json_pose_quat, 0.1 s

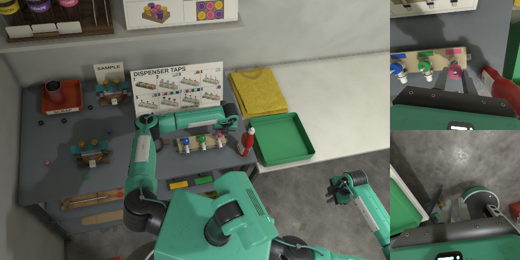R 452 -479 167, -1 1 -100, -95 -30 0, 17. L 651 59 110, 7 4 -100, 25 -97 -2, 33. Base. Camera -205 86 1453, 53 6 -85, 28 -96 10
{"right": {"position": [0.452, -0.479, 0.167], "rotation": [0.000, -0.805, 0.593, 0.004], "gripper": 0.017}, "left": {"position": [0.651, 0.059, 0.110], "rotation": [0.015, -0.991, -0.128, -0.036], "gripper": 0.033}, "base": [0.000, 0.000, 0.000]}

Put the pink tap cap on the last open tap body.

{"right": {"rotation": [0.000, -0.805, 0.593, 0.003]}, "left": {"position": [0.651, 0.060, 0.109], "rotation": [0.013, -0.991, -0.128, -0.041], "gripper": 0.028}}
